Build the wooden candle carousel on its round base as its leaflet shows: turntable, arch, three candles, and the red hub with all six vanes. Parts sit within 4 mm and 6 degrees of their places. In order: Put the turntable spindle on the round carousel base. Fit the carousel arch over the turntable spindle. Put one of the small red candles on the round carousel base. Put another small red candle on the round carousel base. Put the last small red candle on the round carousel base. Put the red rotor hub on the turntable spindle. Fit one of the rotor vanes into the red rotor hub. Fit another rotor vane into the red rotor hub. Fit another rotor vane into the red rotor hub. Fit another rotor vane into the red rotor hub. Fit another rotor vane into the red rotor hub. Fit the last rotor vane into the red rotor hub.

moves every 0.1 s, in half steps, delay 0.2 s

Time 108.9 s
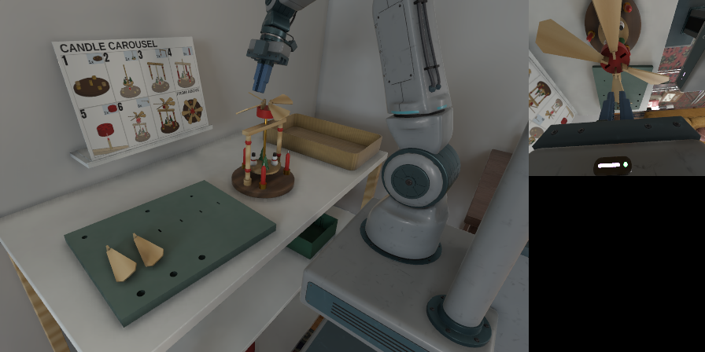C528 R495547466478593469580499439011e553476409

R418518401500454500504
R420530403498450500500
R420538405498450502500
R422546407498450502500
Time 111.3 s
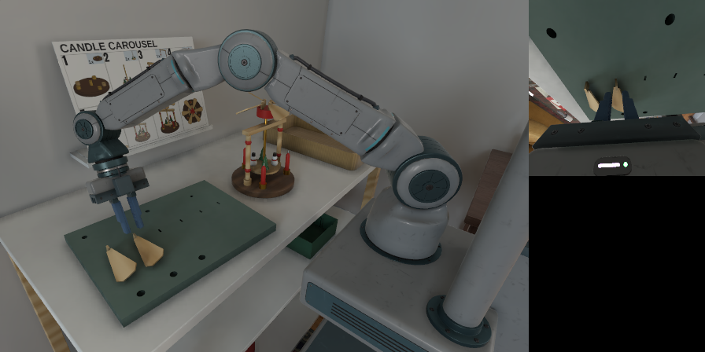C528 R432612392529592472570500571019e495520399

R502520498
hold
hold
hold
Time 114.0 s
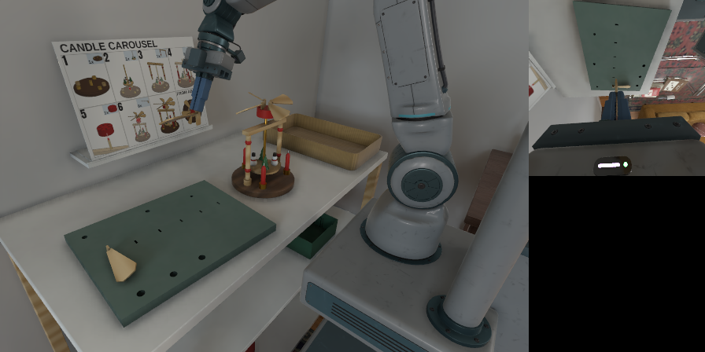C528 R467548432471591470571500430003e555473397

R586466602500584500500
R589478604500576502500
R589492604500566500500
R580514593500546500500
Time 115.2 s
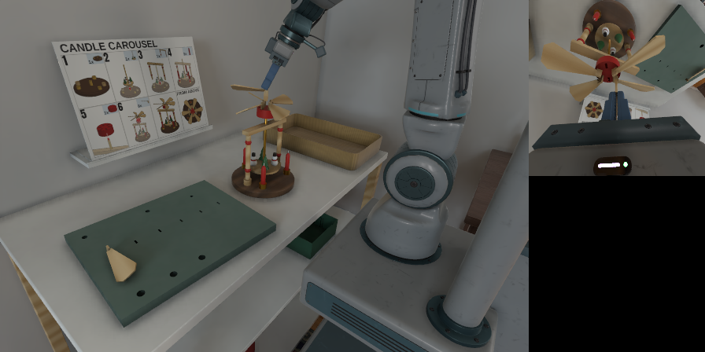C528 R502547473458591506485500401003e569471396

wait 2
R491504509498502498500
R484506519498502496500
R482512523498500496500
R486518519500500496500
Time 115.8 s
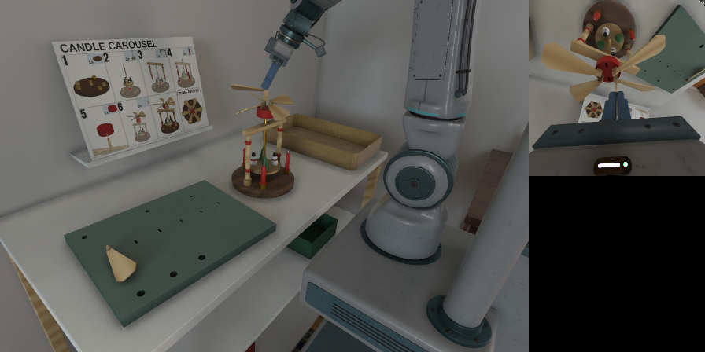C528 R501547475459591506484499401003e566471398

R491522513
R493524507
R498518504
hold
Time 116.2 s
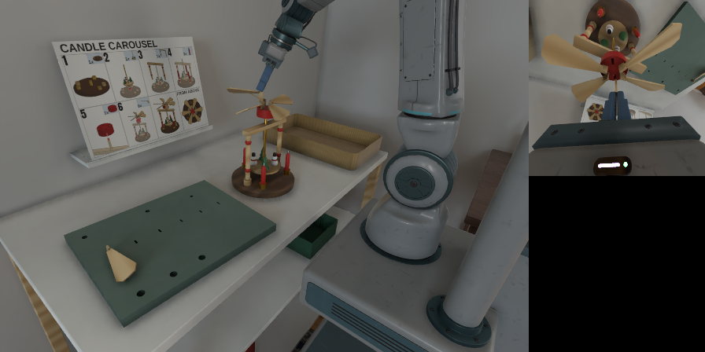C528 R498551478461592506484500401003e562472401

hold
hold
R502504498
R502508498
R500512500
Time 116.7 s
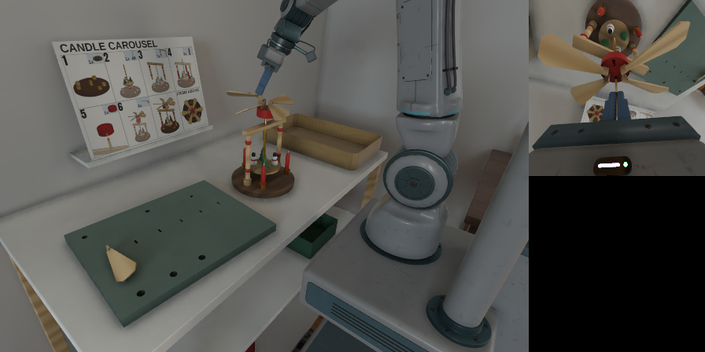C528 R498552478461592506484500401003e562472401

R500512500498500500500
R500512500
R500512500
R500514500
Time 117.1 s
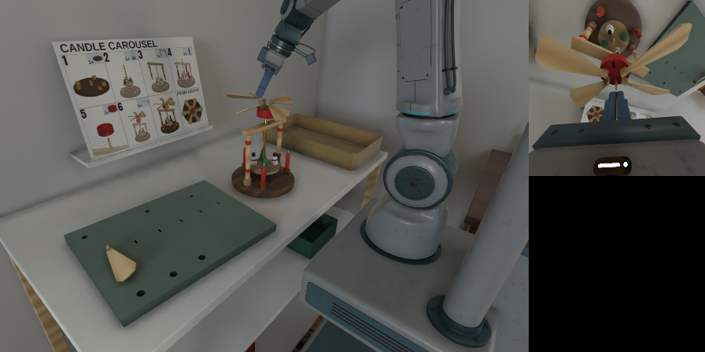C528 R498554478461592505484499401003e561472401

R500512500
R500512500
R500512500
R500512500
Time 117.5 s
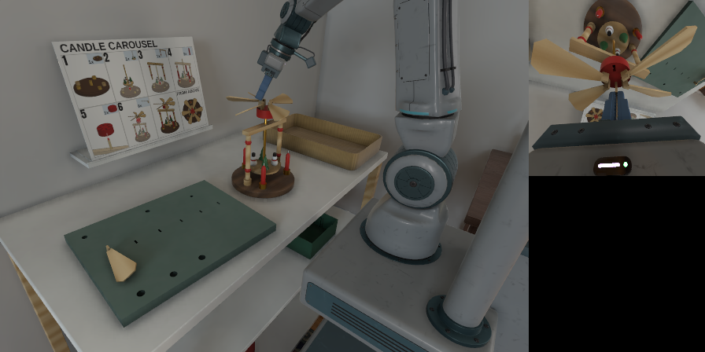C528 R498557478461592505484499401003e560473402

hold
R500502500
R500502500
hold
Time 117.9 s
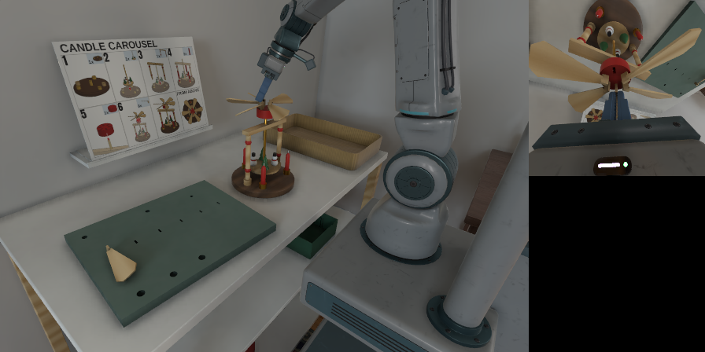C528 R499558478461592505484499401003e560473402

hold
hold
hold
R500502500500500500510
R500502500500500500506
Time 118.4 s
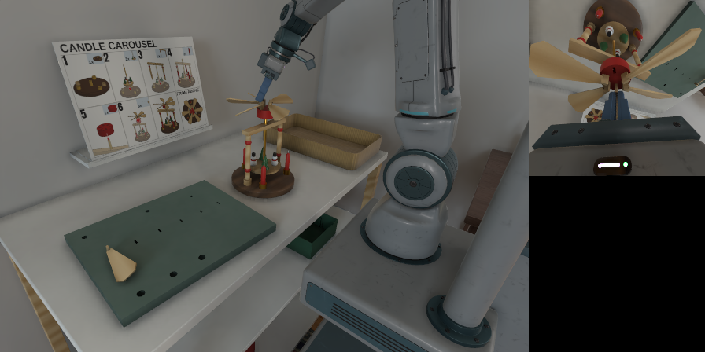C528 R499558478461592505484499401003e560473402

hold
hold
hold
hold
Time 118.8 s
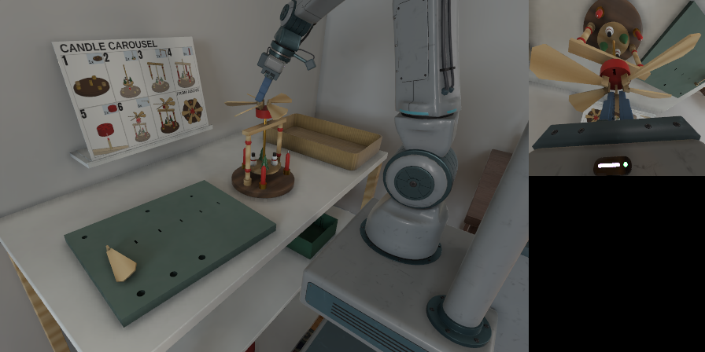C528 R498558478461592505484499401008e560473402

R500484500
R498468496
R486462481500498500500
R465468459500492500503
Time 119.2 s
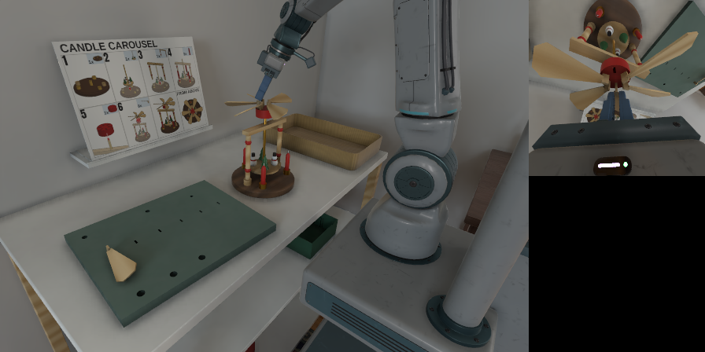C528 R498554478461592505484499401008e561472401

R444482433500480500500
R427496411502466500500
R420510401500448500500
R419518397500434500503
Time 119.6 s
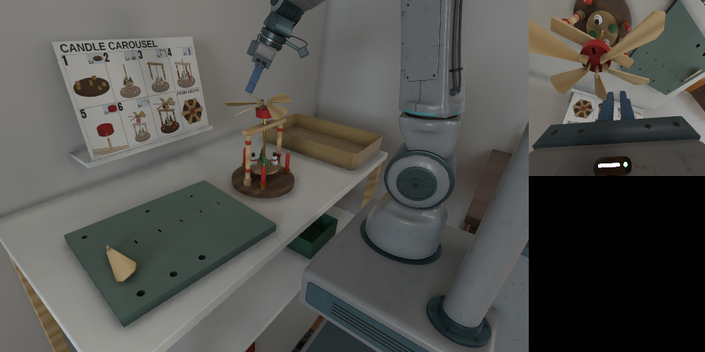C528 R487549465461592500498500400011e563472397

R418526399500426500500
R421532397500422500500
R422538399498420502500
R424542401498420502504
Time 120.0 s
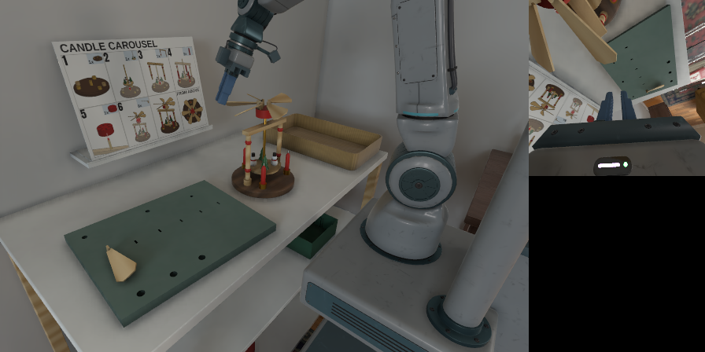C528 R470554443467592481549500413014e554474399

R426544403500420500500
R428548403500420500500
R430552406500422502500
R430556410500422502500
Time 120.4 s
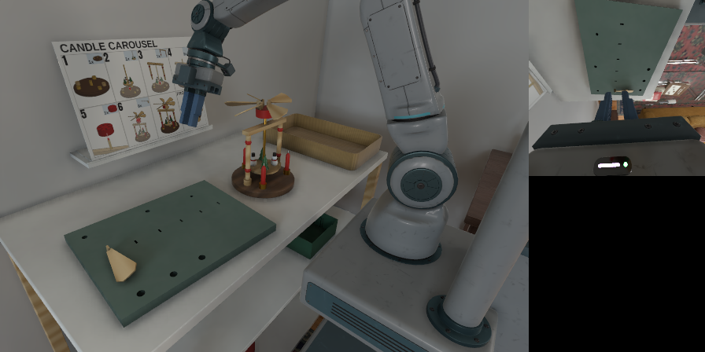C528 R454563421483592465590499456018e537480403

R431560412500422500500
R433566416498422500503
R437572420498422500500
R438576424500422502500
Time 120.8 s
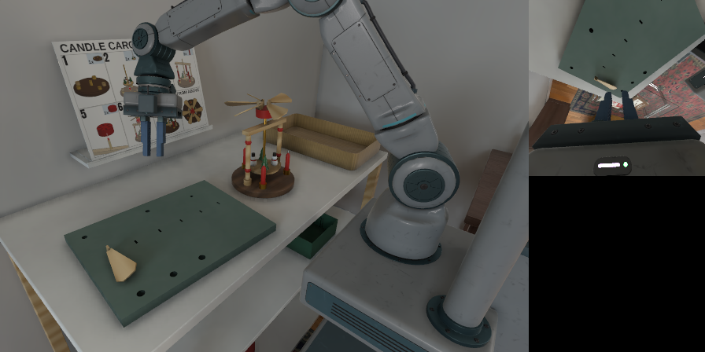C528 R439576402506592461599500514021e517494404

R440584427500430502500
R446590433500440500500
R454596446500458500500
R463598459500474502500
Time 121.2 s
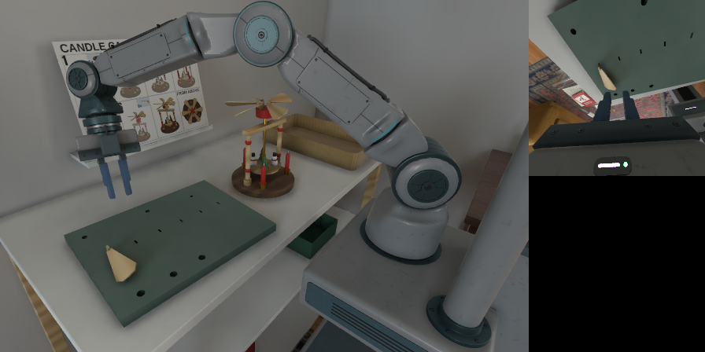C528 R427593386525592469578500562021e497516398

R480580478500488502500
R493556491
R498530500
hold
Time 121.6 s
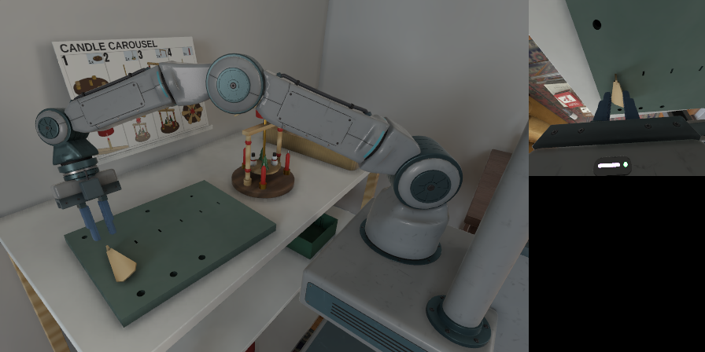C528 R422610380529592472570500571021e489530395

R500502500500500500500
hold
hold
R502510500500500500496
R502520500502500498493
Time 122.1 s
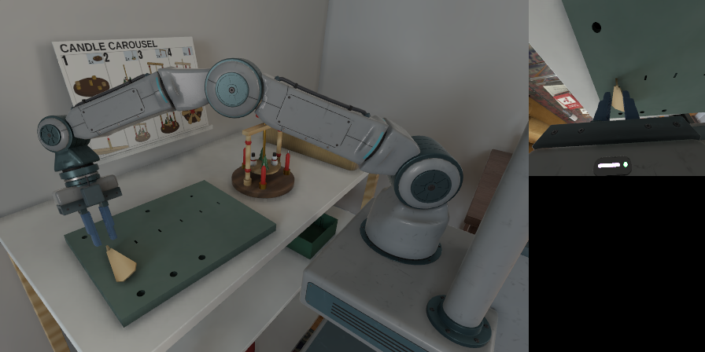C528 R422611380529592472570500571021e489531395

R502524500
R500522500500498498500
hold
hold
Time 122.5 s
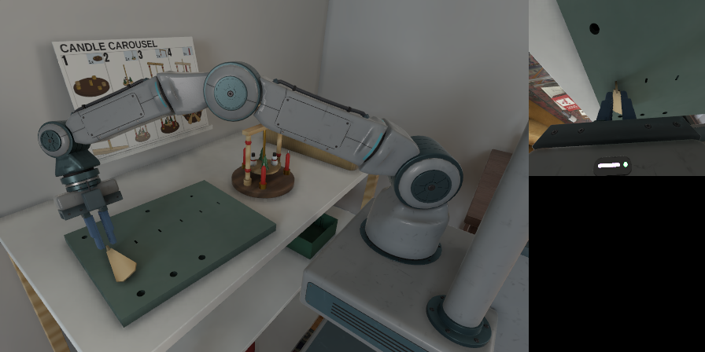C528 R422615380530592473570499572014e488534395

hold
R502502500500500500486
hold
R500502500
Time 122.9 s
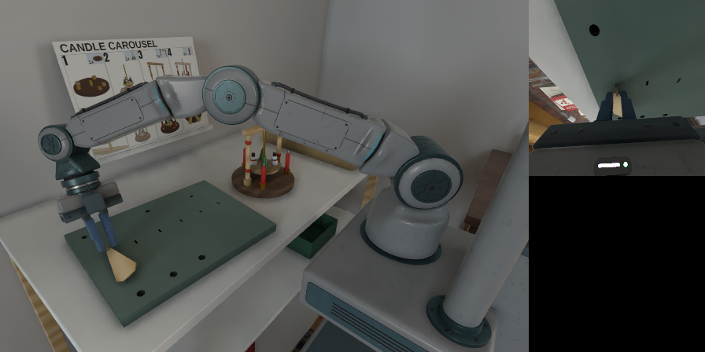C528 R422616381530591473569499572012e488534395

hold
hold
hold
R500480500
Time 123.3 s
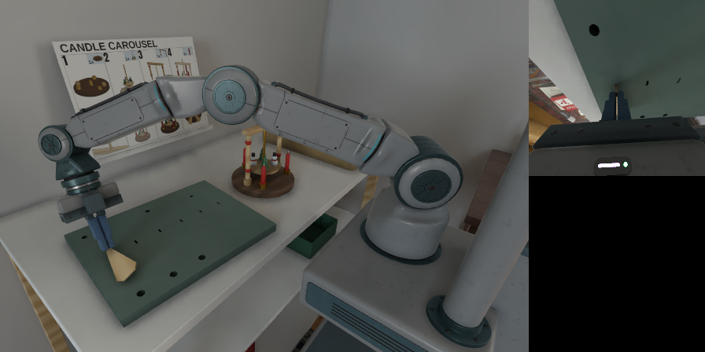C528 R422616380530591473569499572003e488534395

R504456500
R514428505502500502500
R525410510504498504500
R542398522505494506500
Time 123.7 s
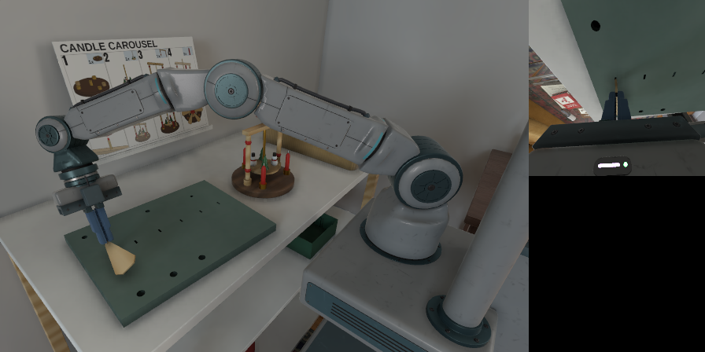C528 R423607381530592473569499572003e490528395

R557396535509490509500
R566402546511488513500
R570408552513486515500
R571416560515484517500
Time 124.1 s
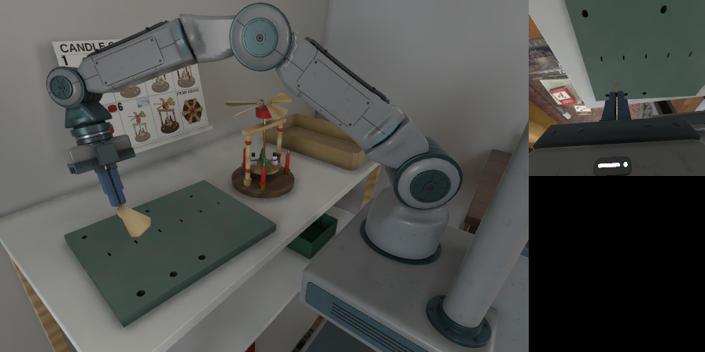C528 R434585388524595480565500576003e505504395

R572420568515482517500
R576424573513482515500
R576428575511482513500
R576434579507482511500
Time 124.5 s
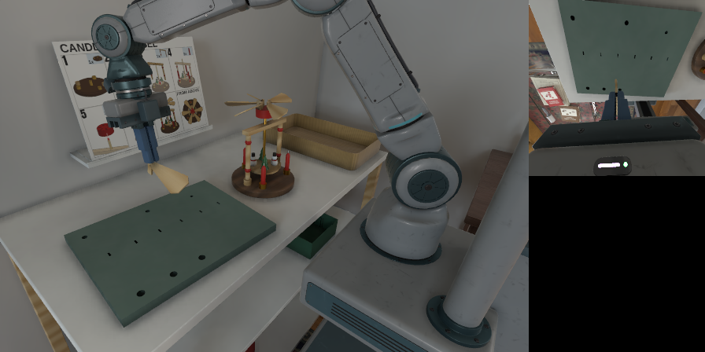C528 R449567402513599492555500584003e526485396

R577440583503484506500
R577444587502484500500
R579448587501482494500
R579452589497482488500
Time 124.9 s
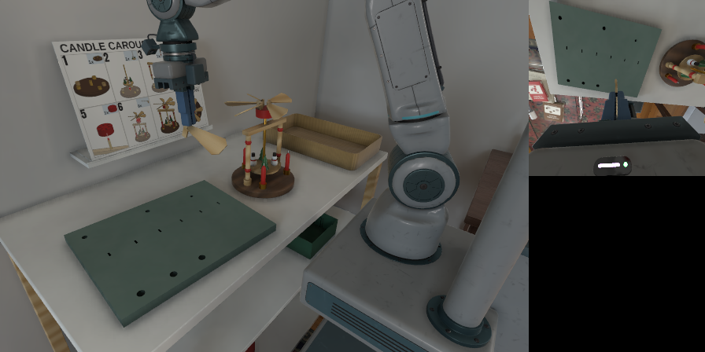C528 R466553419507600496544500590003e544476397

R580456595495484484500
R578462599494484479500
R578466601494484477500
R575474605494482475500
